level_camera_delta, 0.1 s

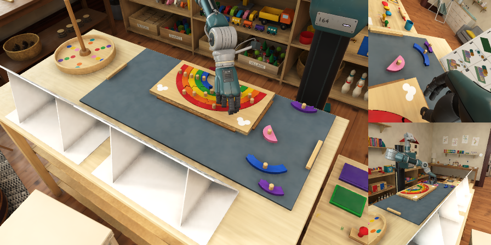R 116 697 716, 2 100 1, 8 1 -100, 21, tips 15 29 124, 24 65 126, 6 64 125, -10 40 66, -21 39 59. Base. Camera 780, -4 73 68, 100 6 0

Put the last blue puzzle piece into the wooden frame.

R522500442500505501501t500499500i500500500m500501500r500500500l500500499 B500500500
